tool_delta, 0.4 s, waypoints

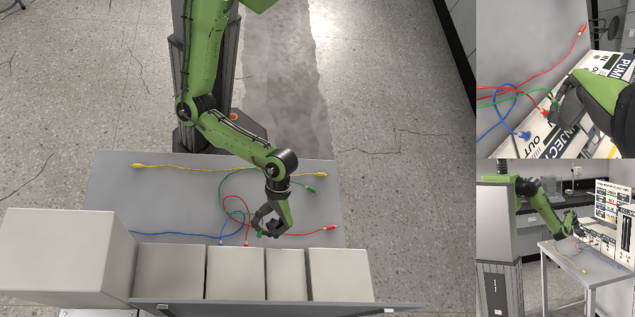R 137 926 256, -56 59 -57, 80 56 -21, 2, tips 20 34 107, 18 57 108, 6 45 63, -10 44 56. Base. Camera 1008, 8 88 46, 100 -9 0

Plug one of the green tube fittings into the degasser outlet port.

R499559497491492482498t502525483i506477481m500500500r500500500 B500500500
